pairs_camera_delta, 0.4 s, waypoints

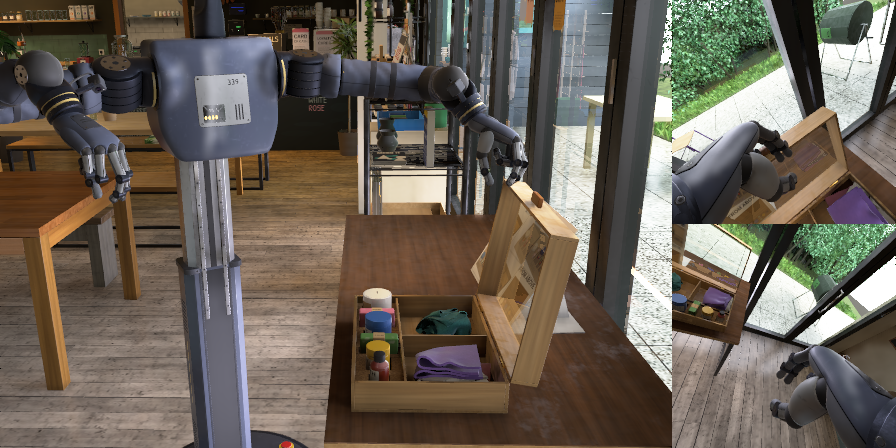R -382 -53 1115, 2 95 30, 88 12 -46, 30, tips 15 24 124, 24 69 125, 6 69 125, -10 40 66, -21 39 60. L 327 -89 1332, -2 100 2, -97 -3 24, 23, tips 15 -28 124, 23 -65 126, 6 -65 125, -10 -40 66, -22 -39 59. Base. Camera 743, -2 -95 -30

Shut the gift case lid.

R: position x=+0 y=+0 z=+0 thumb thumb_x=+0 thumb_y=+0 thumb_z=+0 index index_x=+0 index_y=+0 index_z=+0 middle middle_x=+0 middle_y=-1 middle_z=+1 ring ring_x=+0 ring_y=+0 ring_z=+0 little little_x=+0 little_y=+0 little_z=+0 | L: position x=+89 y=-24 z=+74 rotation rx=-16.6 ry=-10.5 rz=+0.5 grip=-1 thumb thumb_x=+0 thumb_y=+0 thumb_z=+0 index index_x=+1 index_y=+0 index_z=+0 middle middle_x=+0 middle_y=+1 middle_z=+0 ring ring_x=+0 ring_y=+0 ring_z=+0 little little_x=+0 little_y=+0 little_z=+0 | base forward=+0 left=+0 turn_left=+0.0
